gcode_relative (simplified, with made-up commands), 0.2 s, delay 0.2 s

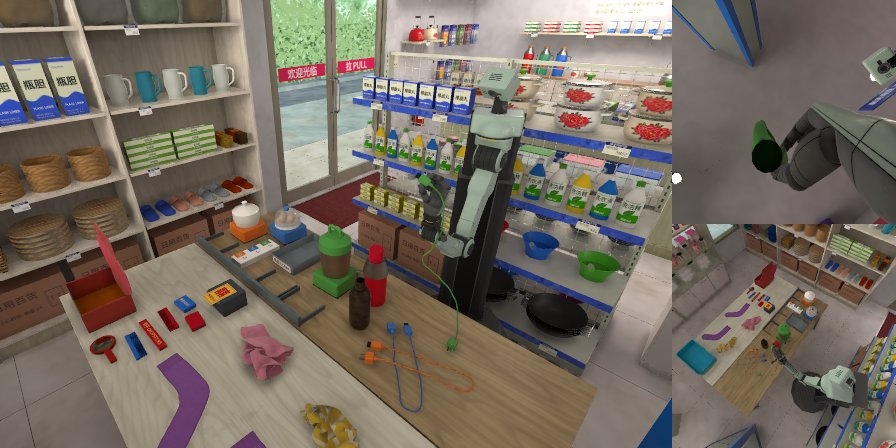R 560 -188 554, 59 -46 67, -48 47 74, 10, tips 20 36 148, 21 77 150, 8 54 75, -14 52 68. Base. Camera 1729 -18 1043, -80 -34 -49, -39 92 -1

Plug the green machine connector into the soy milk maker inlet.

G91 G1 X-6.9 Y-4.3 Z-7.7 A-3.8 B-1.5 C-6.7 S0.0
